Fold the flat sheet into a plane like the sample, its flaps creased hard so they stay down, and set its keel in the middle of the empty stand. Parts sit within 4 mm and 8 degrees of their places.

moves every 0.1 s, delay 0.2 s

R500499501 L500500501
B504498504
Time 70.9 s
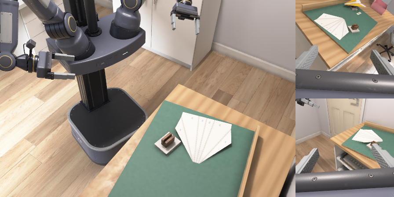C547 R433683461595525517520491403110e382609501 L547692534500543410406469485110e506604612

B513494515
B526489530
L500500497 B538485544
B547482554
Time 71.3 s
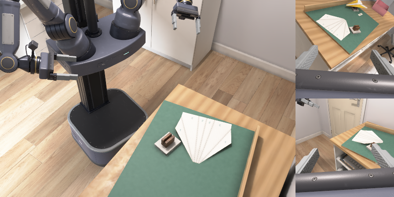C547 R435682459595525519522490403110e384609498 L548692534502542409407469483110e506604611

R501501498 B553480561
B556479565
B555479564
B551481559
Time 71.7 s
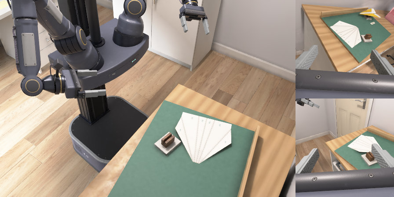C547 R465683437590525536539491409110e403609471 L561692532519543411411469466110e506604602

B544483551
B532487537
B519492523
B507497509
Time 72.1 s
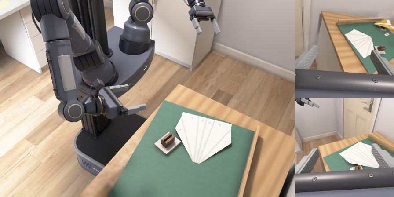C547 R495683422582525551554491417110e430609444 L575692532533543416418468452110e508604591

hold
hold
L501500500
hold
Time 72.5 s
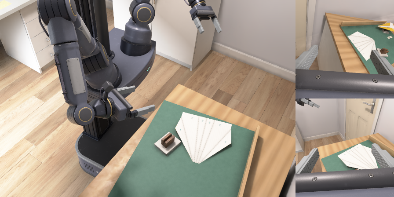C547 R499683422581525553556491418110e437608439 L576692533535543417420469450110e508604589

hold
hold
R500500501500501500460 L499500500500500500460
R502504502503504502460 L499503495501502499460
R505509504506507504460 L498506488501505498460
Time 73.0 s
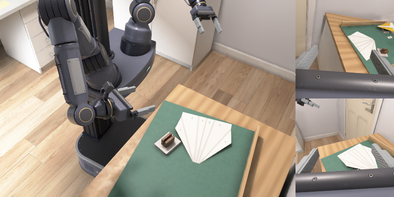C547 R500683421581525553556491418110e437609439 L576692533535543417420468450110e509604589

R508513505508511505460 L498511480502509498500
R510515505510513506460 L498514474503511497460
R510516506511513507460 L497515471503511497460
R510517506511513507473 L497516472503511497460
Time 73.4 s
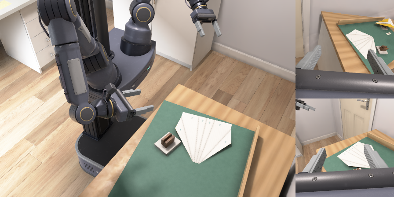C547 R501686422584526548550498414079e437609439 L576694529532543416416471454096e514606590

R509516505510514506500 L497516473503512497460
R509517505510514507500 L497516471503512496460
R509517506510514507500 L497516471503512496469
R509517506510514507500 L497515472503512497500
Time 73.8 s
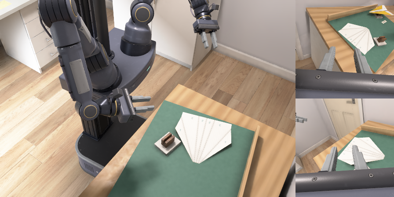C547 R506693424590527535531517406030e437609438 L575701517519546413408476468038e527610589

R509517506510513507500 L497515473503511497500
R509517506511513507500 L497516472503511496500
R508517505511514506500 L497515473503511496500
R508517505510514506500 L497515473503512497500
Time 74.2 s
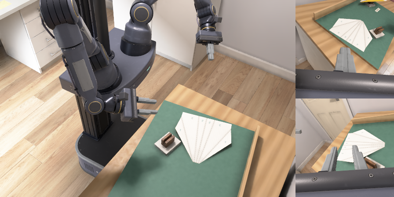C547 R511702427592533518506536407030e439609437 L574709502504550414402483486000e540615585

R508517506510513506500 L497515473504512497500
R509517506510514507500 L497516472504512496500
R508517506510514507500 L497516473503511496500
R508517507511514507500 L497516473503511497500
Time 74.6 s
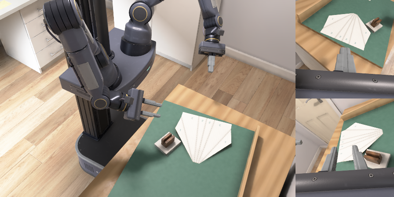C547 R516710429592540505483550415030e442611433 L573716490491555417401488504000e551621576

R508518506511514507500 L497516473503511497500
R507518506511514507500 L497516473503512497500
R507518506510514506500 L498515473503512497500
R507518506510514506500 L497515473503512496500
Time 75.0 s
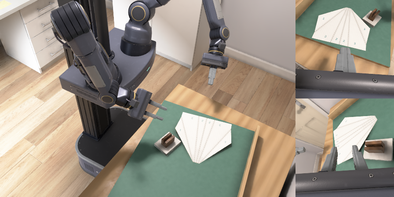C547 R520718432587550494461560430030e448613429 L572724477480559422402493520000e558627565

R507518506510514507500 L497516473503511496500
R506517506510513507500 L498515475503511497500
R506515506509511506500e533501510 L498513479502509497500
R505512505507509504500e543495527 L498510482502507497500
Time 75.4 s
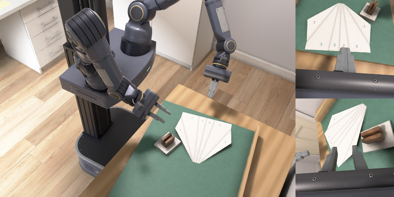C547 R523726434579559485442565450030e459617426 L571731465469564430407496537000e562634550

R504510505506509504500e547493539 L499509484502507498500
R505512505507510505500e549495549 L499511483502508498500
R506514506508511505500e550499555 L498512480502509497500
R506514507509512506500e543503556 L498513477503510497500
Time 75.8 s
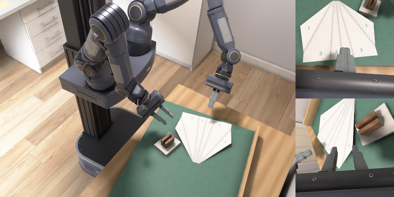C547 R525732436572567482431565468030e476616436 L570736456463568437413498549000e563639539

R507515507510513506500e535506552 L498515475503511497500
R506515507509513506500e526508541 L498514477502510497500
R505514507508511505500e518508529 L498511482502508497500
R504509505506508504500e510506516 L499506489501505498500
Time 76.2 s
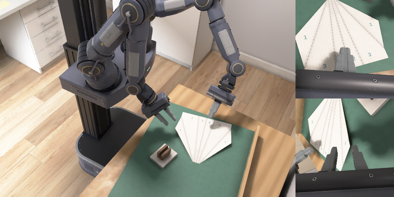C547 R528739439562576480422562490030e495617458 L570742446456572446421499562000e562648526

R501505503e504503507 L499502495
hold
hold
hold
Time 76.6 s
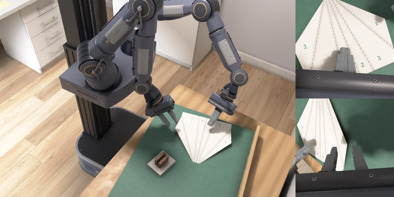C547 R531743440555581479418557505030e500619467 L570746441454574451427500568000e561654520

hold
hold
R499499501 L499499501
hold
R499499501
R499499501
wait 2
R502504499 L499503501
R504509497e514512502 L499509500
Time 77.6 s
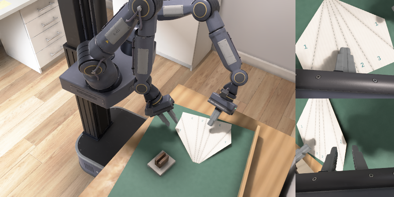C547 R530743441555581480418557504030e500619467 L570746441454574451427500568000e561654520

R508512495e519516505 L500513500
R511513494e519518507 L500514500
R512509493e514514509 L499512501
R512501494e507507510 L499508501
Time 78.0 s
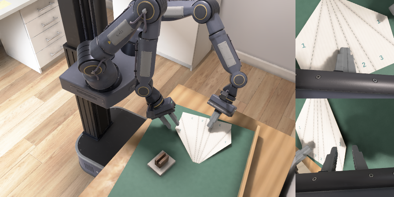C547 R532746440555581480418557504030e505623468 L570749441454574451427500568000e561656519

R511489495e496495513
R511478496e485484514
R515470496e474476504
R520466494e467472492
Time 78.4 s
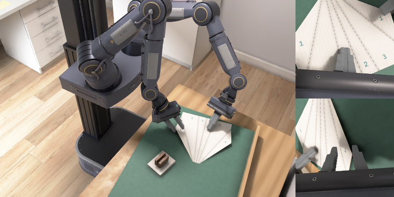C547 R538747437555581480418557504030e508625473 L570752441454573450427500568000e562658519

R527468491e469477483
R533472489e476485478
R536481488
R533490489
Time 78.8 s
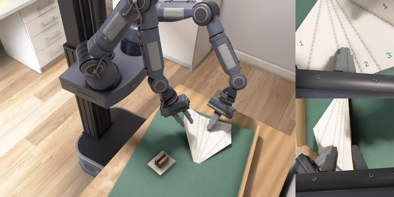C547 R546734434555581480418557504030e495615471 L570752441454573450427500568000e562658519

R507499498
R476507508
R464514513
R466518512 L499506501501500499500
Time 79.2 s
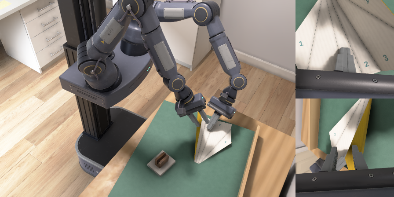C547 R558730430555581480418557505030e492614463 L570752441453573450427500568000e562658519

R473519512
R481516511
R489510507
hold
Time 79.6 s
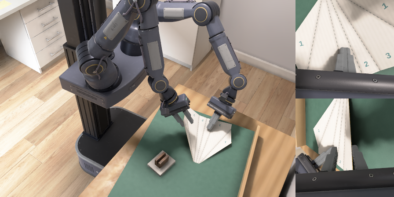C547 R544737435555581480418557504030e498617474 L570752441454573450427500568000e562658519

R499500500
R500499500500500500470
hold
hold
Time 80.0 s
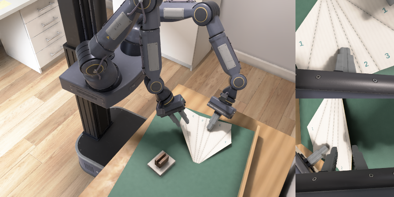C547 R541739437555581479418557504030e501619476 L570752441454573450427500568000e562658519

R499500500
hold
hold
L499504501
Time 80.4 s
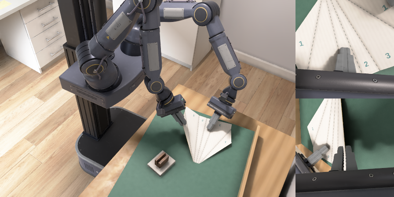C547 R541739437555581479418557504000e500619476 L570752441454573450427500568000e562658519

L499493501
L499479501
R500499498501496500500 L499472503500497499500
R502499496501492500500 L498477506500493500500
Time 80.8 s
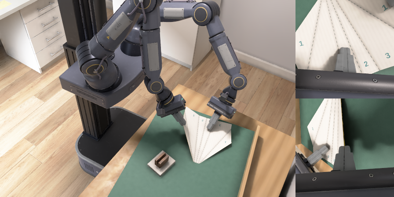C547 R541739437555581479418557504000e501619477 L570751441454574451427500568000e562657519

R505499494501487500500 L498486508500491500500
R505500493500484500500 L496494509500490500500
R505500492500482500500 L494498510500491500500
R505500493501482500500 L491498509500492500500
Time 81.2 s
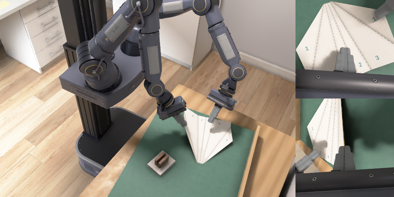C547 R542739435557581486418557495000e499618469 L569742443459574447421500562000e560647523

R505499492501482500500e494503470 L489498509500493500500
R505499492500483500500e497505477 L486498508501495500500
R505499493500483500500e499507481 L485498506500496500500
R504499492500483500500 L483497503500497500500
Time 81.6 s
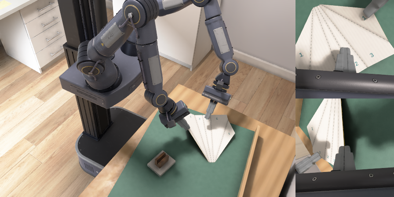C547 R545739432559581500421557476000e495618454 L567741446465574443415500552000e559641528

R504500492500483500500 L482497501500498500500
R506500492500482500500 L482497499500499500500
R507500491500482500500 L482498497500499500500
R508499491500483500500 L483497494500499500500
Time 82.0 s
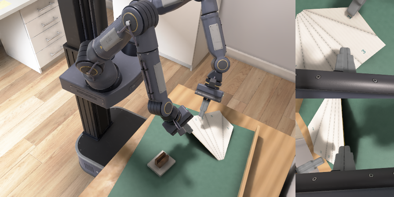C547 R547739428556581516431557455000e495621447 L559740448469574441412500547000e557637530

R510499490500483500500 L485497491500499500500
R513500489500483500500 L487498488500498500500
R514500489500483500500 L489498485500498500500
R514500489500482500500 L490497483500497500500
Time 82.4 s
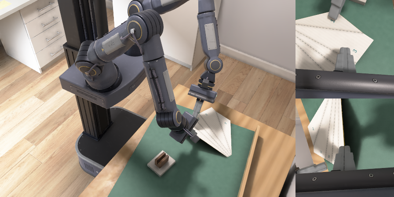C547 R551739423550581531446557438000e500627444 L552739445470574440411500545000e555636529

R514499490500483500500 L491498482500496500500
R514499489500483500500 L492498479500496500500
R513500489500483500500 L495497478500495500500
R514500489500483500500 L497498476500493500500
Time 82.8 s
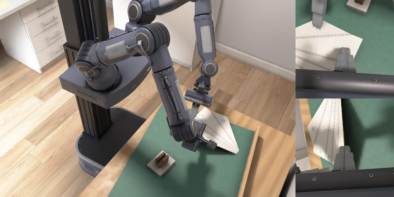C547 R558739418540581543464557426000e505635439 L548739438472574439409500541000e552636524

R514499489500483500500 L499498476499491500500
R513499489500483500500 L500499476499490500500
R511500490500485500500 L501506479500490500500
R509500492500489500500 L502512483500491500500
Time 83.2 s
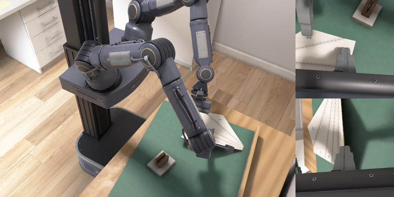C547 R564739412527581552484557419000e510646434 L546738427479574437405500532000e547637517

R505499496500493500500 L502510490
L501503498500498500500
R500499502500500500500
hold
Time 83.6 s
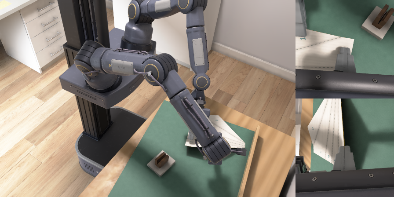C547 R568739408518581556499557418000e512657430 L547742419486574435402499521000e544641510

hold
hold
R499499501500500500530
hold
hold
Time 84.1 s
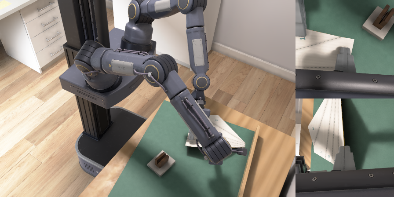C547 R568739408518581556499557418000e512657430 L547742419486574435402499520000e544641510

hold
hold
hold
hold
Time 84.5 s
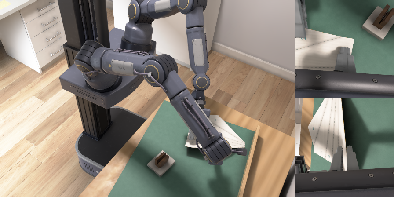C547 R568739408518581557499558418015e512657429 L547742419486574435402499520000e544641510

hold
R499497497500501499500
R498493488500502497500
R500495481499504495500 L500502500
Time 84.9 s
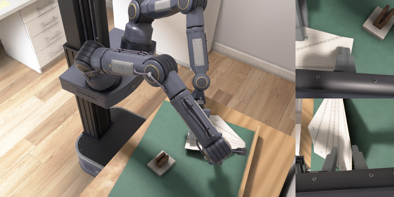C547 R568739408518581557499558418030e512657429 L547742419486574435402499520000e544641510

R503506481499506492500 L500509497
R504517486500506491500 L501515496
R503522493500504494500 L500518497
R502520500500502496500e502513498 L499517499
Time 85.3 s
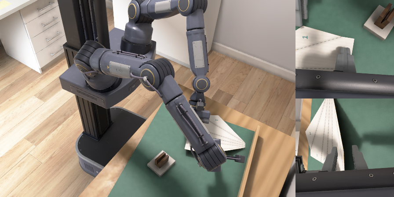C547 R568740400529579554499557418030e509658425 L547745418486575435402499520000e545642509

R500516508 L499514500
R498509513 L500510500
R497503514 L500507501
R497498512 L500506501
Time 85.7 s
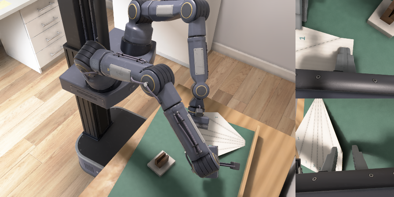C547 R569748401534577554499558418030e509662424 L547752417486574435402499520000e547649508

R499491511
R500486512
R500485515
R500489520
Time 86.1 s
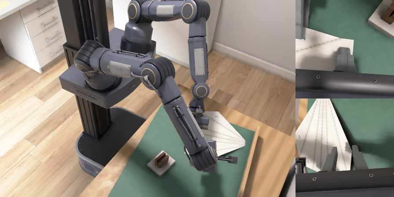C547 R568747405535577554499557418030e510658426 L547752417486574434402499520000e549650508

R502494523
R506500523
R512506519
R521510513
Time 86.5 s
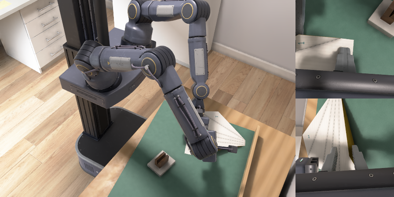C547 R569743413535577554499557418030e510651431 L547752417486574434402499520000e549650508

R532510508
R536508505
R535507504
R526508504
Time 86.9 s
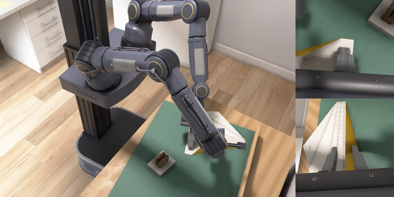C547 R580747419534577554499557418030e514656434 L547752417486574434402499520000e549650508

R507509501
R495510500500501499500 L499506501
R491512499
R487513499
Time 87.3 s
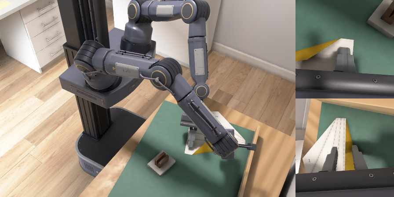C547 R588749420534577554499557418029e517666434 L547752417486574434402500520000e549650508

R483513499
R479513498e500498502 L500506502501500499500
R476513498e500498501
R475513498
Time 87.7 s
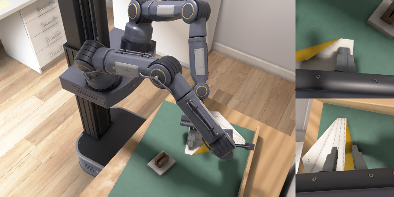C547 R588749419538576553502557418029e517663433 L547752417486574434402499520000e549650508

R475513498
R475513498
R475513498
R475513498
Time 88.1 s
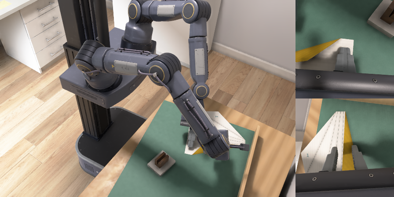C547 R583749419539575553502557418029e515660433 L547752417486573434402500520000e549650508

R475513498
R475513498
R475513498
R475513498
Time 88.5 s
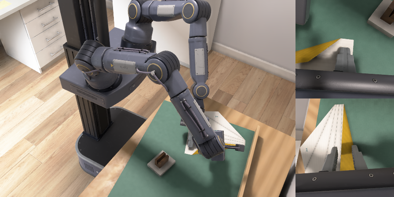C547 R579749418539575553502557418029e514657432 L547752417486573434402500520000e549650508

R475513497
R474513497
R474513498
R474513498
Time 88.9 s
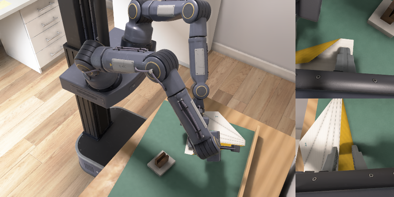C547 R575749417539575553502557418029e512655432 L547752417486573434402500520000e549650508

R475513498
R475513498
R474513498
R474513498
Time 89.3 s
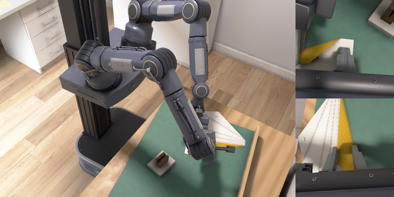C547 R571749416539575553502557418029e511653431 L547752417486573434402500520000e549650508

R474511498
R476507499
R481500499
R488493501 L500501504
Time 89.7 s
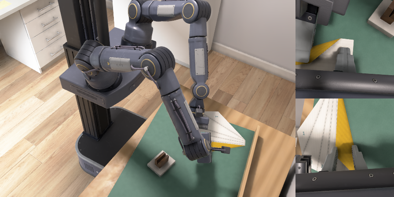C547 R566749416538575553502557418029e509651430 L547752417486573434402500520000e549650508

R494484504 L501489509
R497481507498498500470 L505477517501498501530
R496484510496494496500 L513470525501494504500
R494489512494492493500e496486508 L520473532501491507500
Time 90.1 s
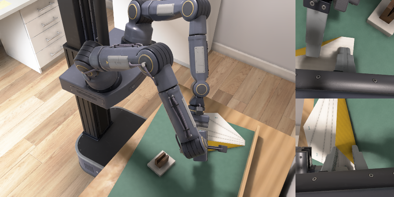C547 R562745416535577553499557418030e507647431 L548749419487574434402500520000e549648509

R494493512494491491500 L525479534501488509500
R495495512494491491500 L527484534501486510500
R495497510494491492500 L526487532501486509500
R495498510494491492500 L523490528501486509500
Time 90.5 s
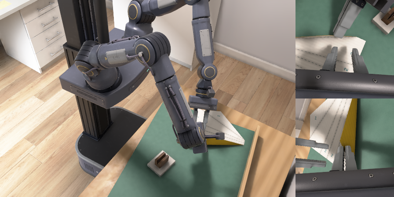C547 R560741421537577551516549414000e505640434 L558738432489574434401489504030e550637520

R496498511494491492500 L520493522501486510500
R496498511494491492500 L516495516502487510500
R495498510494491492500 L514496513502487510500
R495498510494492491500 L512497510501486509500
